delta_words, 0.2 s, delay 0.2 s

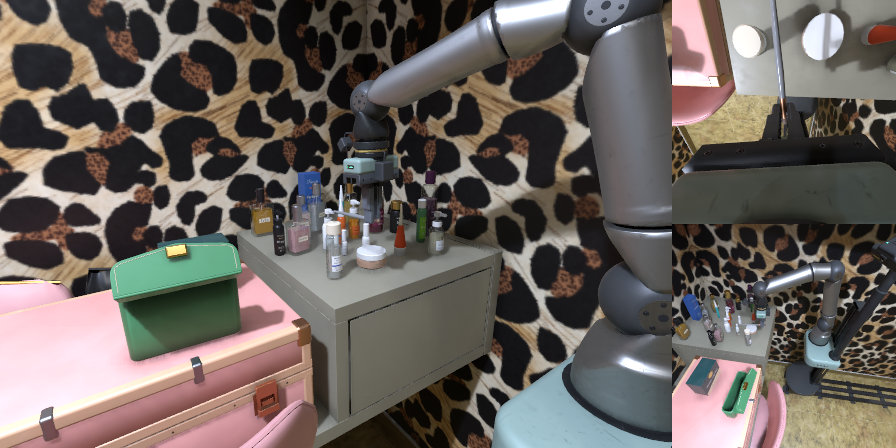R 70 199 715, 2 100 -2, 77 0 64, 7. Base. Camera 1335, -1 29 96, 100 2 0

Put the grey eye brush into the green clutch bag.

R left 36 up 19 near 16 tipnear 2 cw 18 tipright 2 close 7
